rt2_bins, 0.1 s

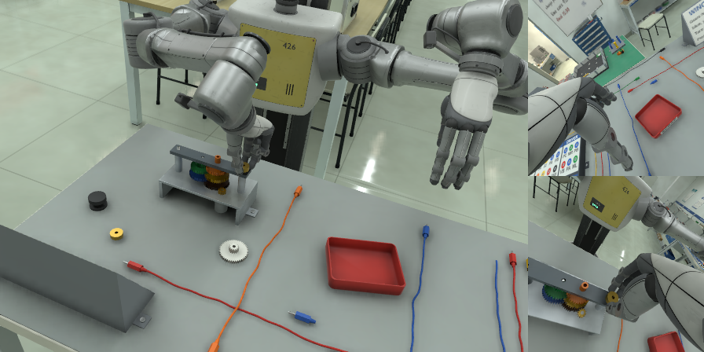R 597 66 123, 0 1 -100, -96 28 0, 17, tips 16 34 134, 26 67 135, 7 66 135, -11 47 60. L 601 413 245, 0 0 -100, -100 0 0, 104, tips 9 10 133, 25 -112 135, 6 -113 135, -11 -113 131. Camera 1286 244 648, -78 -15 -61, -27 96 11

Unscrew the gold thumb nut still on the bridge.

0 128 128 128 128 128 108 213 128 128 128 128 128 128 128 128 128 128 128 128 128 128 128 128 128 128 0 128 128 128 128 128 128 128 128 128 128 128 128
